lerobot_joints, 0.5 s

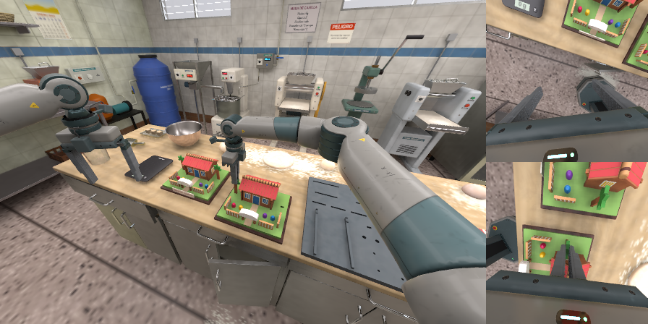R joints 95 12 -100 73 -83 84 -3, 695 -21 106, 0 -1 -100, 89 -45 1, 8. L joints 105 57 -89 102 -79 102 -133, 575 366 252, 0 0 -100, 0 -100 0, 128. Torso joints 751. Base. Camera 144 -6 594, 81 -7 -58, -9 -100 0
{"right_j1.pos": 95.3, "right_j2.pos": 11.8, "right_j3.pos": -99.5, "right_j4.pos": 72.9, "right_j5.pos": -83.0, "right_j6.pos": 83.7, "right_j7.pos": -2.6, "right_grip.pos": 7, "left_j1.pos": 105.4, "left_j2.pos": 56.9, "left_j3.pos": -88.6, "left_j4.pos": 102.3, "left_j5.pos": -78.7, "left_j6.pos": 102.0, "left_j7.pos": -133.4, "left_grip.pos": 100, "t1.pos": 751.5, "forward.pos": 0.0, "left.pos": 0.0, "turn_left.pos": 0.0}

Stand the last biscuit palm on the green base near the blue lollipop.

{"right_j1.pos": 95.3, "right_j2.pos": 11.8, "right_j3.pos": -99.6, "right_j4.pos": 72.9, "right_j5.pos": -83.0, "right_j6.pos": 83.7, "right_j7.pos": -2.6, "right_grip.pos": 14, "left_j1.pos": 105.4, "left_j2.pos": 57.0, "left_j3.pos": -88.6, "left_j4.pos": 102.3, "left_j5.pos": -78.7, "left_j6.pos": 102.1, "left_j7.pos": -133.4, "left_grip.pos": 100, "t1.pos": 751.4, "forward.pos": -0.1, "left.pos": 0.0, "turn_left.pos": 0.0}
